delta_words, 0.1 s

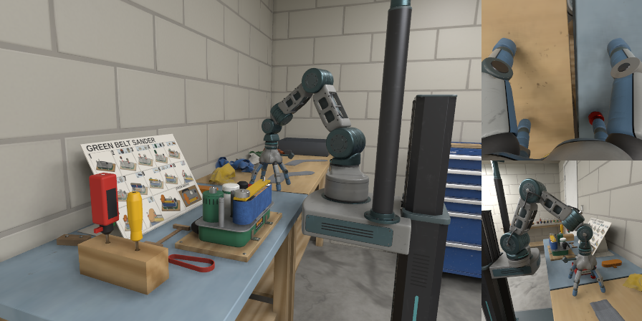R 139 341 1416, -1 100 -1, -95 -1 -32, 160, tips 0 -94 158, 93 0 158, 0 93 158, -93 0 158. Base. Camera 370, 0 17 99, 100 -1 0

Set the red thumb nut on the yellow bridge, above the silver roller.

R left 9 down 1 away 5 tipaway 0i499500499m500500500r500500500 B500500500
